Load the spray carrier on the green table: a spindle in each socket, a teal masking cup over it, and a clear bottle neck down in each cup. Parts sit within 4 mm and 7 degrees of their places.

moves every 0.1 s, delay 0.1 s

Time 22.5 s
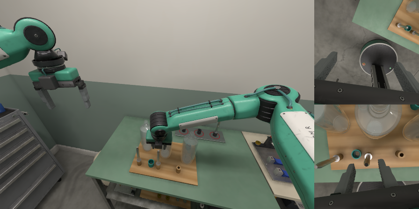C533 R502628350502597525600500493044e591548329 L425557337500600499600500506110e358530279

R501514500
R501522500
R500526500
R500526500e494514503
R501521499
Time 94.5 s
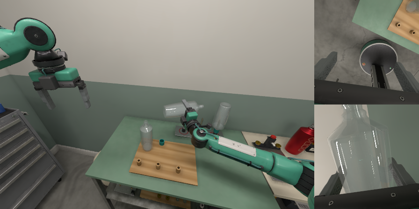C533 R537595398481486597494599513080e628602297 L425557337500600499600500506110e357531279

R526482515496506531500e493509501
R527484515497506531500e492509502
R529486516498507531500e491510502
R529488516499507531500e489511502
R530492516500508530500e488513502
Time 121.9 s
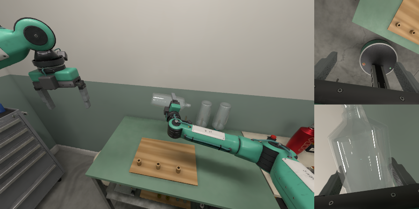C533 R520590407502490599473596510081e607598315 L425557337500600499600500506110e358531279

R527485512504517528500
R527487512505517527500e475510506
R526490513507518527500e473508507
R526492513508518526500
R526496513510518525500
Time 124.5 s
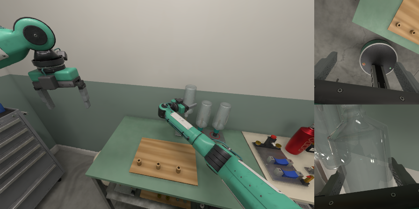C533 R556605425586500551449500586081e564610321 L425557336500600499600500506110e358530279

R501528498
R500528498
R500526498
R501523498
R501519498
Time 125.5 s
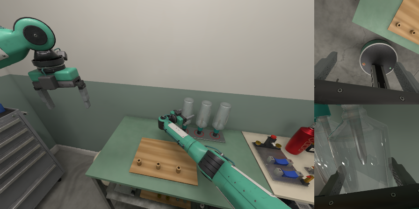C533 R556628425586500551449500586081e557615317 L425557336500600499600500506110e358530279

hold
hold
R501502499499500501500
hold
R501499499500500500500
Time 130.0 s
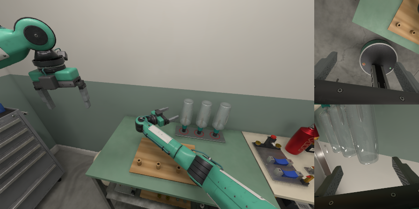C533 R524613406586499551449500586095e546618314 L425557337500600499600500506110e358530279

done
